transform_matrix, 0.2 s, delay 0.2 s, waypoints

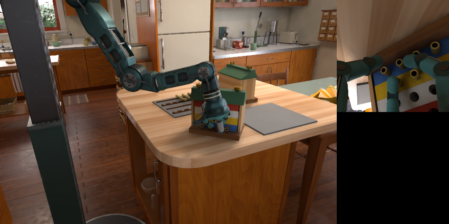R 486 -260 975, 40 35 -85, 21 86 46, 34, tips 0 -26 153, 23 13 152, -20 12 152. Base. Camera -23 -971 1377, 36 86 -37, 92 -40 -3
matrix: -0.893 0.211 0.398 0.486 0.361 0.862 0.354 -0.260 -0.268 0.460 -0.846 0.975; gripper: 0.034; thumb: 0.000 -0.026 0.153; index: 0.023 0.013 0.152; middle: -0.020 0.012 0.152
base: 0.000 0.000 0.000

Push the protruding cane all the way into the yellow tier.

matrix: -0.894 0.207 0.398 0.474 0.359 0.863 0.356 -0.282 -0.269 0.461 -0.846 0.976; gripper: 0.040; index: 0.024 0.013 0.153; middle: -0.027 0.016 0.154
